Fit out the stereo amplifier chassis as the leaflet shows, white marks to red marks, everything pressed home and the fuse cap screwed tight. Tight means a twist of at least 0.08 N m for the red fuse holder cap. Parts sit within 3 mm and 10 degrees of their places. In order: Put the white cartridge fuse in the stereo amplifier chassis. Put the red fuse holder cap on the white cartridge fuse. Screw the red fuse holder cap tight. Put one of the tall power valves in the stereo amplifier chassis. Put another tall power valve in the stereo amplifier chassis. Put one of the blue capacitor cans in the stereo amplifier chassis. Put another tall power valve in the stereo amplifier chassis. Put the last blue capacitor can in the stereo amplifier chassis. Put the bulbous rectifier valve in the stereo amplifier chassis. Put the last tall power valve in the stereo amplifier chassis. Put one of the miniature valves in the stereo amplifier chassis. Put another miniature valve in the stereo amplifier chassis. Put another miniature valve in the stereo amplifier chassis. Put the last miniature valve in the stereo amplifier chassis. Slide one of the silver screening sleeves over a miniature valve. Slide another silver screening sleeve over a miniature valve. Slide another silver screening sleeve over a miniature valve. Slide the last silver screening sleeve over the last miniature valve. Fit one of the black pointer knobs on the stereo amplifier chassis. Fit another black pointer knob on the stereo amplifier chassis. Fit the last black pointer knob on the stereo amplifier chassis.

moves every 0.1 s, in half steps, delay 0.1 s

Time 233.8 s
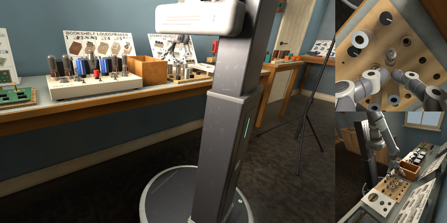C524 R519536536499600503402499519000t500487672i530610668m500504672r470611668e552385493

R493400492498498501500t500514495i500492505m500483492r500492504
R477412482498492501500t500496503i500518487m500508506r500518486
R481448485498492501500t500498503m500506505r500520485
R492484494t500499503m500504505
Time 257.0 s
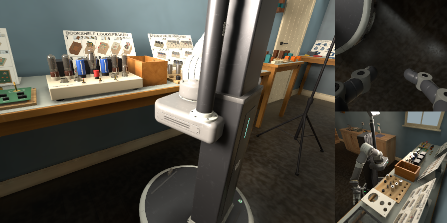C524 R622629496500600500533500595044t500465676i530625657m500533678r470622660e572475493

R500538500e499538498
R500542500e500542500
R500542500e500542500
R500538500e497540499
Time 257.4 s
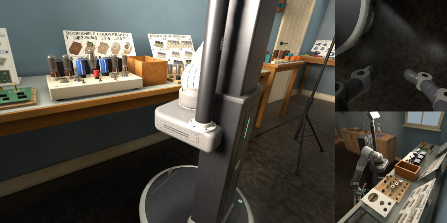C524 R622638496500600500533500595044t500465676i530625657m500533678r470622660e572484493

R500532500e495536497
R500526500e493530498
R500520500e496522499
R499514498e500514500
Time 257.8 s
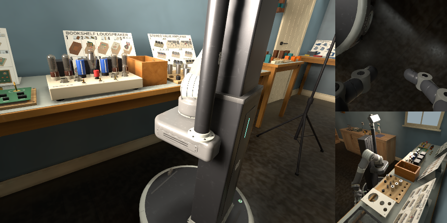C524 R622646497500600500533500595044t500465676i530625657m500533678r470622660e571492493

R500508500e503508501
R500504500e503504501
hold
hold
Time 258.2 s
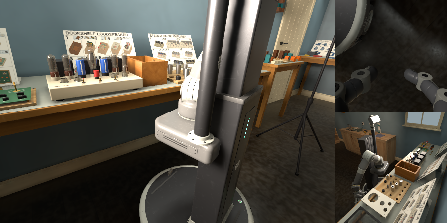C524 R622647496500600500533500595044t500465676i530625657m500533678r470622660e571494493

hold
R497502499
R491508499499498503500
R482514497496494506500
R471522495495492510500e508514506
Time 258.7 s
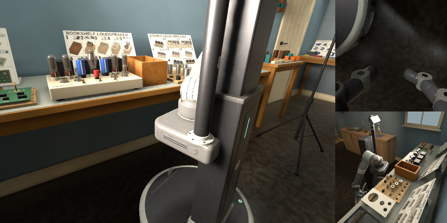C524 R621649496499600499531501595044t500465676i530625657m500533678r470622660e571494493

R462528491494492513500e514516504
R454532487492490515500e516520510
R445536486489486518500e515526514
R436540483488484521500e517530513
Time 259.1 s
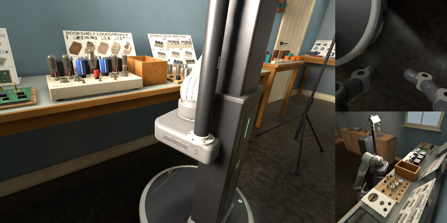C524 R612655494489599493524510597044t500465676i530625657m500533678r470622660e574498495

R428544477486484521500e519534513
R422542473485482524500e521538514
R416542468486480528500e524542515
R411540466484480530500e528546514
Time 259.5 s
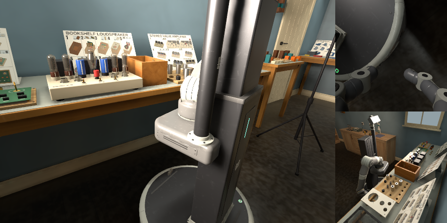C524 R595664488474594479507523597044t500465676i530625657m500533678r470622660e577505498

R409536460483478531500e529550512
R406532457483476531500e526552510
R406528455483474531500e528556510
R408524454483474531500e530560507
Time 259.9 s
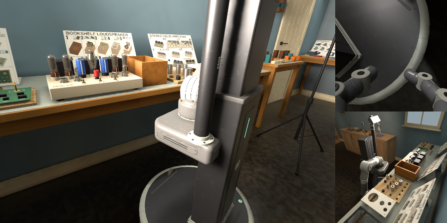C524 R577671480461585464487534593044t500465676i530625657m500533678r470622660e583516501

R412520455483474533500e529562505
R414516454485472532500e528566503
R418512459486472530500e526562502
R425510463488472529500e528566497
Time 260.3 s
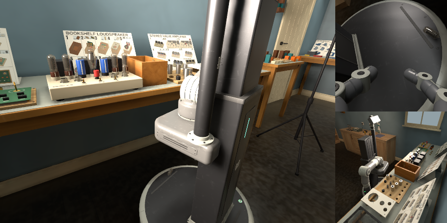C524 R555675467452566442456538581044t500465676i530625657m500533678r470622660e589529503

R430508466490472528500e529566493
R434508471493472525500e525568492
R441510479497474522500e522564491
R446510488498474521500e520566489
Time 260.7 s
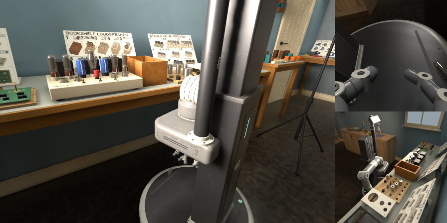C524 R539677460454552428432532566044t500465676i530625657m500533678r470622660e595543502

R449510493502476520500e519562488
R453512498506478517500e516560484
R458514505507478515500e514556485
R462516512508482512500e513554483
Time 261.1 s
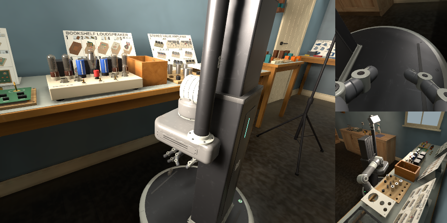C524 R529679459461547421417520553044t500465676i530625657m500533678r470622660e599557499

R464516518512484511500e512548484
R467516521513486508500e511546482
R470514524513488506500e509542482
R473514528513490506500e507540483
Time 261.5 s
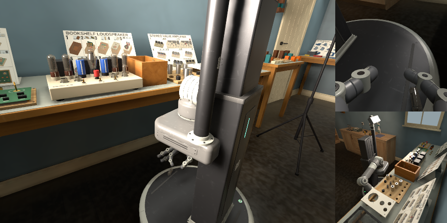C524 R522682462467551420411511544044t500465676i530625657m500533678r470622660e601569496

R475514527512492505500e504536486
R477512526511494503500e504532486
R481510527511496501500e504528486
R485508524509498501500e503524489
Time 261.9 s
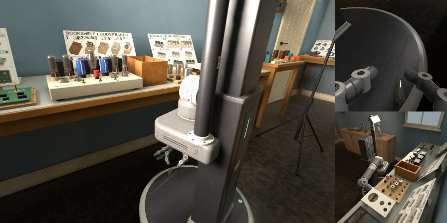C524 R516686469470557424408503539044t500465676i530625657m500533678r470622660e602577493

R487506519509498501500e503516491
R490506516e502512493
R494504513504500501500e502510493
R496502508e503506495
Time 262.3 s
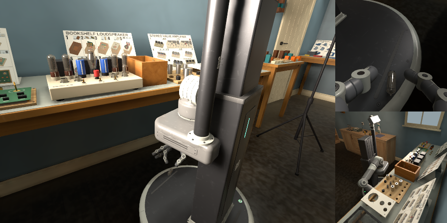C524 R514687473470561426407501538044t500465676i530625657m500533678r470622660e602581491

R499500503502500499500e501502497
R500500500
hold
hold
R499518498500502500500t500503500m500498500r500503497e492502509
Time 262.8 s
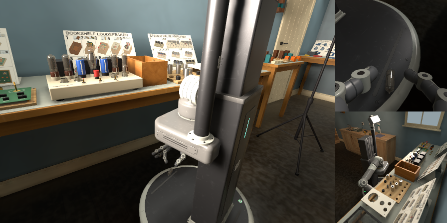C524 R514687474471562427407500538044t500465676i530625657m500533678r470622660e602582490

R499538498e484506516
R499542498500502500500t500507498i500496503m500491498r500501499e486514509
R500536500501504502500t500502500i500500501m500498500r500503497e490520501
R500530500t500507498i500497503m500491498r500501499e493518498
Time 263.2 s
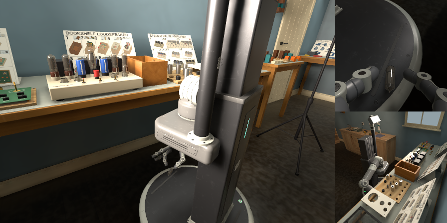C524 R513694473470561427408500539039t500468676i530624657m500530678r470621660e600584492

R500526500t500499501i500503498m500502501r500504496e493518498
R500522500t500499501m500501501e494514500
R500518500t500498501e494512500
R500510500r500503497e497506499
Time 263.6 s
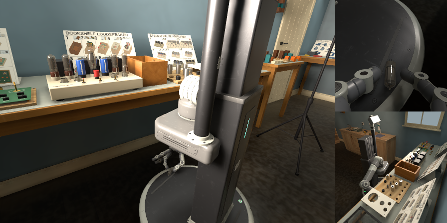C524 R513700473468561428408499540033t500470676i530624657m500527677r470620661e598588492

Rm500501500e500502500
Rr500503497
Rr500503497
Rt500504500m500496500r500506494
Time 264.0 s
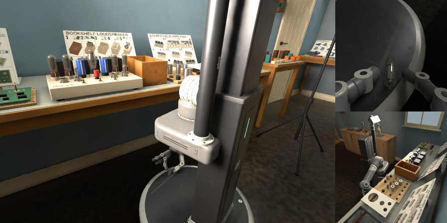C524 R513701473468561428408499540036t500470676i530625657m500528678r470618663e598589492

Rt500508500m500492500
Rt500503499i500498501m500495499r500506495
Rt500503500i500499500m500498500r500506494
Rt500505500m500495500
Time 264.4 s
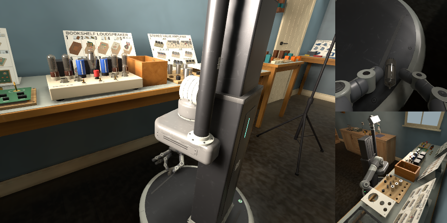C524 R513701473468561428408499540025t500474676i530624658m500523678r470620661e598589492

Rt500504500i500502499m500496500
Rt500505500m500496500r500504496
Rt500501500
Rt500504499i500496504m500494498r500503497
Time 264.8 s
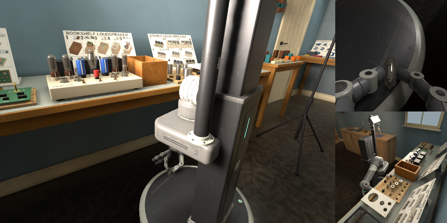C524 R513701473468561428408499540017t500478676i530625656m500519678r470619662e598589492

Rt500501500i500499501m500499500r500505495
Rt500504499i500498502m500495499r500504497
Rt500504499i500495504m500495499r500500499
Rt500502499i500494505m500497499r500498502
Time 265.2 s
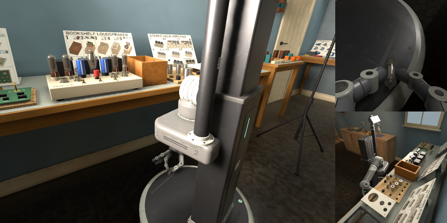C524 R513701473468561428408499540014t500480675i530623659m500517677r470620661e598589492

Rt500502499i500494504m500497499r500496503
Ri500495504r500492505
Rt500503500i500495504r500495503
Ri500493505m500496499r500495503
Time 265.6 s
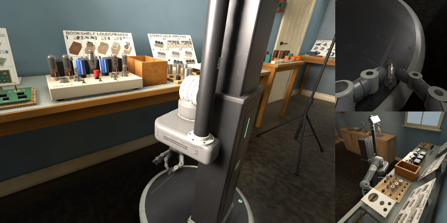C524 R513701473468561428408499540013t500480675i530616664m500517677r470614666e598589492

Ri500496503r500496503
Rt500503499r500495503
Ri500498501
Ri500499500r500499501
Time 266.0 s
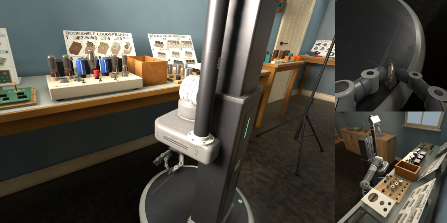C524 R513701473468561428408499540013t500481676i530611668m500517678r470608669e598589492

Rr500501499
Rr500502499
R500496500
R500492500
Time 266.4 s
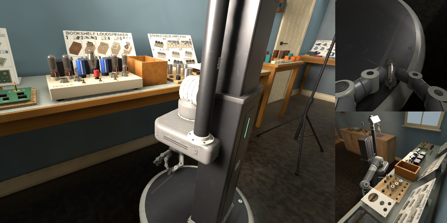C524 R513701473468561428408499540013t500481676i530610668m500517678r470609669e598589492

R500488500
R500488500
R500490500
R500490500r500501499
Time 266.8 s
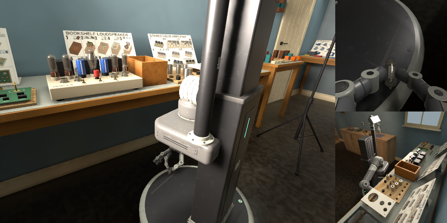C524 R513698473468562428408499540013t500481676i530610668m500517678r470610668e598587492

hold
hold
Rt500502500i500501499r500501499
hold
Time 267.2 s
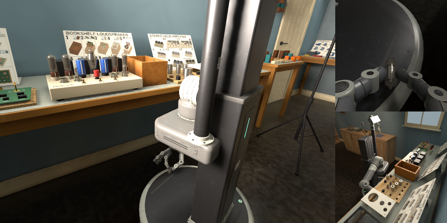C524 R513697473468561428408499540013t500481676i530610668m500517678r470610667e599586492

Rr500501500
Rt500502499i500502499m500497499r500502499
Ri500503499m500498499r500502499
Rt500501499i500504498r500503498
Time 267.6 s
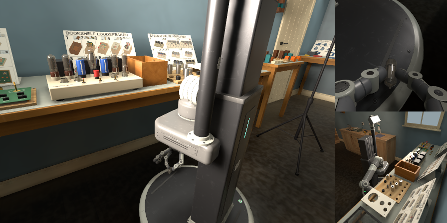C524 R513697473468561428408499540013t500480676i530612666m500517678r470612667e599586492

Ri500503498m500499500r500504497
Ri500503498m500498499r500504497
Rt500503499i500501499m500495498r500501500
Rt500504499i500498501m500494498r500496503
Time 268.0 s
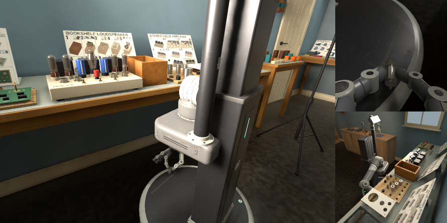C524 R513698473468561428408499540014t500480676i530616664m500517678r470616664e599586492

Rm500493498r500492505
Rt500505498i500493505m500492497r500494504
Ri500492505m500493498r500492505
Rt500504499i500492505m500495498r500492505
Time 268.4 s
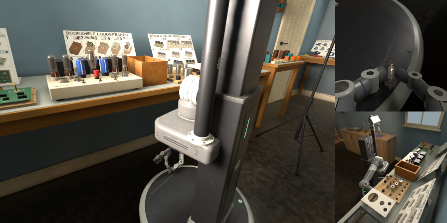C524 R513697473468561428408499540012t500481676i530613666m500516677r470610668e599586492

Rt500503499m500496499r500494503
Rr500499500
Rt500502499i500501500m500496499r500503498
Ri500503498m500497499r500506497
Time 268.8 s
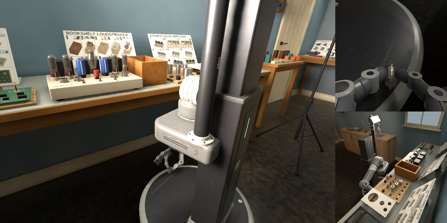C524 R513697473468561428408499540012t500481676i530606671m500516678r470604672e599586492

R500506500t500501500i500505497m500498499r500507496
R500512500i500506496r500507496
R499512498i500506496r500506496
R499510498i500505497m500497499
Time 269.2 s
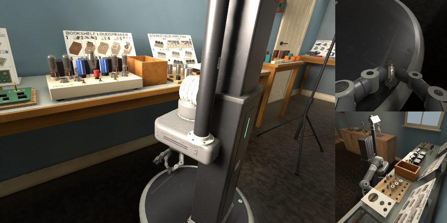C524 R513699473468561428408499540013t500480676i530611667m500516678r470612667e598587492

R500510500t500499500i500513490m500502501r500512490
R500508500t500499500
R500504500
hold
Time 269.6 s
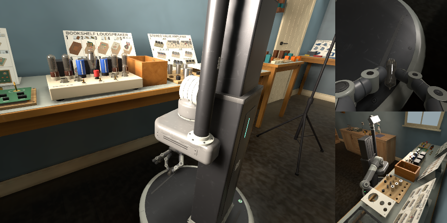C524 R513701473468561428408499540013t500480676i530623659m500517678r470622659e597588493

hold
Rt500499500m500501500
Rt500492500m500508500
hold
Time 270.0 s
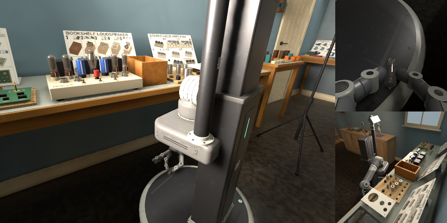C524 R513701473468561428408499540014t500480676i530625657m500518678r470624657e597588493

Rt500494500
hold
hold
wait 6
R500502500499500498500
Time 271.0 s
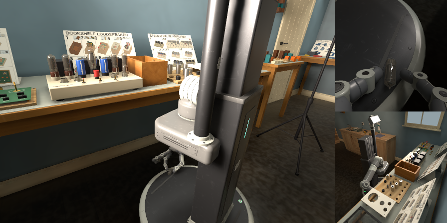C524 R513701473468561428408499540029t500473676i530625657m500525678r470624657e597588493

Re499506496
hold
hold
hold
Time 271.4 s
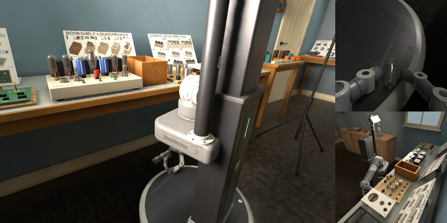C524 R513701473469561428408500540029t500473676i530625657m500525678r470624657e597589492

hold
hold
R500502500
R500504500
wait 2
Rt500503500m500497500
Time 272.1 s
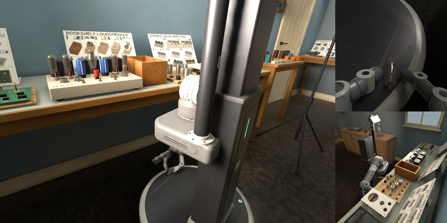C524 R513702473469561428408500540029t500473676i530625657m500525678r470624657e597589492

Rt500505500m500495500
Rt500505500m500495500
Rt500505500m500495500
Rt500501500m500498500
Rt500504499i500497502m500494498r500496503
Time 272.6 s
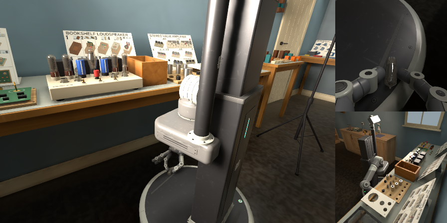C524 R513702473469561428408500540018t500478676i530625657m500520678r470624657e597589492

Ri500494505r500494505
Ri500494505r500494505
Ri500498502m500497499r500495504
Rr500495504
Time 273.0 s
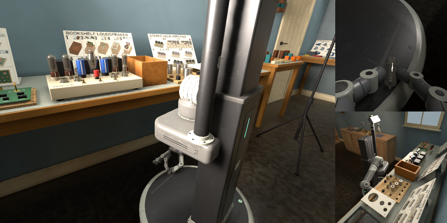C524 R513702473469562428408500540016t500479676i530616665m500518678r470619661e597589492

Ri500501499r500495504
Rr500495504
Rr500495504
Ri500498501
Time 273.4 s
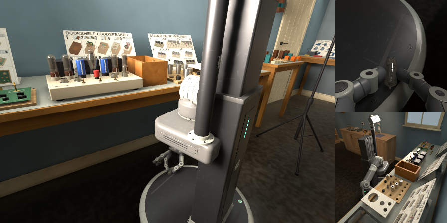C524 R513702473469562428408500540016t500479676i530616664m500518678r470613666e597589492

hold
Ri500497502
Ri500496503
hold
hold
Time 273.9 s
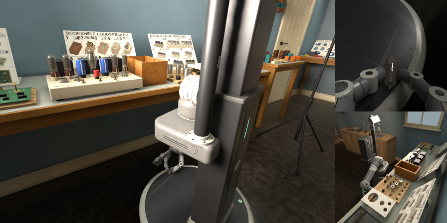C524 R513702473469562428408500540016t500479676i530614666m500518678r470611668e597589492

R500496500
R500492500
R500488500
R500486500
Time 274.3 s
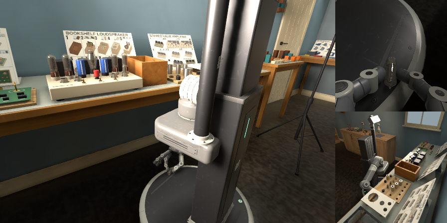C524 R513701473469562428408500540016t500479676i530610668m500518678r470611668e597589492

R500486500
R500490500
R500494500
hold
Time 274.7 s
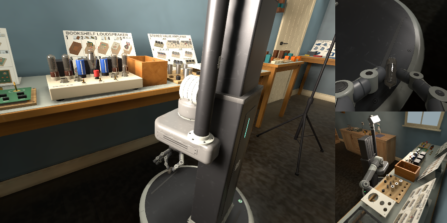C524 R513698473469562428408500540016t500479676i530610668m500518678r470611668e598586492

Rt500503499r500499501
Ri500499500m500496499
Rr500498501
R500492500i500498501r500500499
R500484500t500504499r500500499
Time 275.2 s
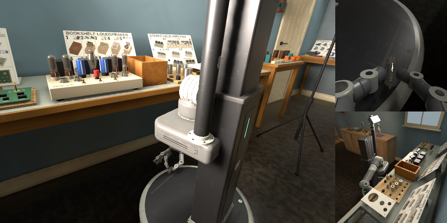C524 R513698473469562428408500540016t500479676i530610669m500518678r470610669e598586492

R500478500i500498501r500499501
R500476500i500498501r500498502
R500484500i500498501m500495499r500497502e502484508
hold
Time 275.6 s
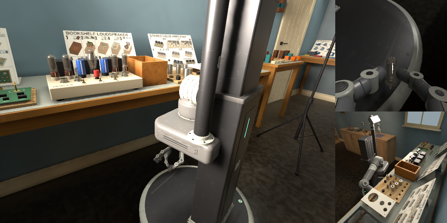C524 R513694473469562428408500540015t500480676i530607670m500519678r470609669e600583493

hold
hold
Rt500504499i500499501m500494498r500499500
hold
R501498497
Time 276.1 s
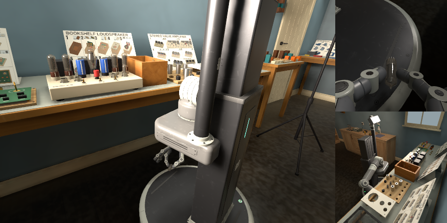C524 R513693473469562428408500540015t500480676i530606670m500519678r470605671e600582493

R503498497502502499500
R507498496e504484501
R510496493502502499500e502478506
R512496492504502499500e507474502
